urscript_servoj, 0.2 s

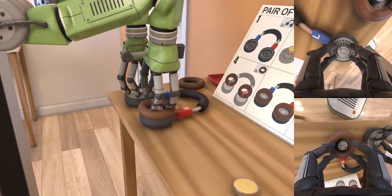R joints -7 -24 62 68 68 -139 -47, 421 -97 71, -9 23 -97, -36 90 24, 39, tips 19 -27 146, 18 27 147, -18 27 147, -18 -28 147. L joints -30 -40 77 61 41 -121 121, 367 36 47, 0 0 -100, -64 -77 0, 32, tips 18 25 147, 18 -23 147, -18 -25 147, -18 26 147. Torso joints 746. Base. Camera 426 -704 317, -5 93 -38, 100 4 -3
servoj([-0.1190, -0.4266, 1.0801, 1.1894, 1.1833, -2.4291, -0.8261]) # right
rq_move(177) # right
set_thumb([0.019, -0.027, 0.146]) # right
set_index([0.018, 0.027, 0.147]) # right
set_middle([-0.018, 0.027, 0.147]) # right
set_ring([-0.018, -0.028, 0.147]) # right
servoj([-0.5170, -0.7009, 1.3450, 1.0673, 0.7216, -2.1167, 2.1143]) # left
rq_move(191) # left
set_thumb([0.018, 0.025, 0.147]) # left
set_index([0.018, -0.023, 0.147]) # left
set_middle([-0.018, -0.025, 0.147]) # left
set_ring([-0.018, 0.026, 0.147]) # left
set_torso([0.746])
set_base([0.000, 0.000, 0.0000])

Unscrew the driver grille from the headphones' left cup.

servoj([-0.1137, -0.4229, 1.0654, 1.1845, 1.1850, -2.4181, -0.8381]) # right
rq_move(164) # right
set_thumb([0.019, -0.033, 0.148]) # right
set_index([0.018, 0.028, 0.147]) # right
set_middle([-0.018, 0.028, 0.147]) # right
set_ring([-0.018, -0.031, 0.147]) # right
servoj([-0.5156, -0.7049, 1.3609, 1.0817, 0.7458, -2.1564, 2.0188]) # left
rq_move(203) # left
set_thumb([0.018, 0.021, 0.146]) # left
set_index([0.018, -0.018, 0.146]) # left
set_middle([-0.018, -0.020, 0.146]) # left
set_ring([-0.018, 0.022, 0.146]) # left
set_base([0.000, 0.000, -0.0002])
